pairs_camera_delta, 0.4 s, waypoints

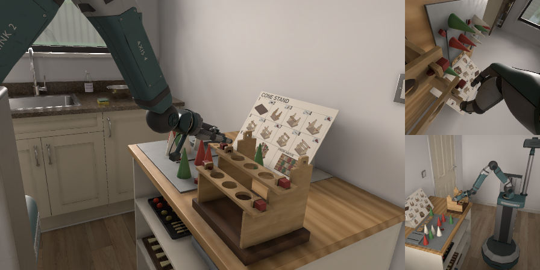R 63 8 837, 91 30 29, -23 -24 94, 29, tips 15 17 124, 15 78 125, 6 44 74. Base. Camera 473, 4 -95 -31

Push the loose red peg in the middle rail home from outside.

position x=+0 y=+25 z=+10 rotation rx=+1.1 ry=+0.1 rz=+0.6 grip=+1 thumb thumb_x=+0 thumb_y=+0 thumb_z=+0 index index_x=+0 index_y=+0 index_z=+0 middle middle_x=+0 middle_y=-1 middle_z=-1 | base forward=+0 left=+0 turn_left=+0.0
